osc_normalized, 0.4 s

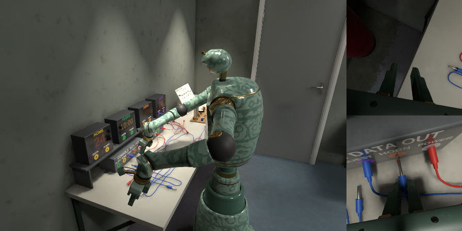R 567 -13 48, 36 -8 -93, -19 -98 0, 12. L 412 509 137, 38 -1 -92, 0 -100 1, 25. Base. Camera 100 1125 753, 20 -92 -34, -98 -20 -2

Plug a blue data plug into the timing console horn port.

[0.023, -0.006, 0.003, 0.000, 0.000, 0.000, 0.99, 0.000, 0.000, 0.000, 0.000, 0.000, 0.000, 0.54, 0.000, 0.000, 0.000]
